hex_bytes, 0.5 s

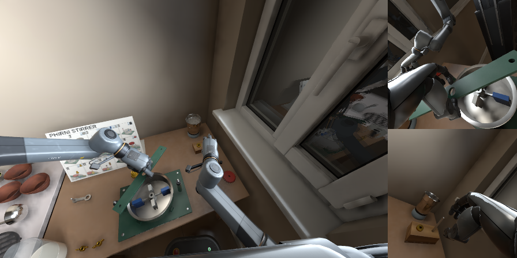R 65 550 405, 5 82 57, 9 -57 81, 34, tips 17 21 124, 26 72 125, 6 72 125, -13 40 67. L -221 557 260, 5 100 -1, -97 5 23, 21, tips 17 -21 108, 26 -70 109, 6 -45 64, -14 -43 56. Base. Head -4 46. Camera 754, 0 72 69, 100 0 0

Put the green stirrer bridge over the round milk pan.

800800800800800800A6380080080080080080080080080080080080095B7258347FF829CB4F1A800800800800800800800800800800800800800800800800800
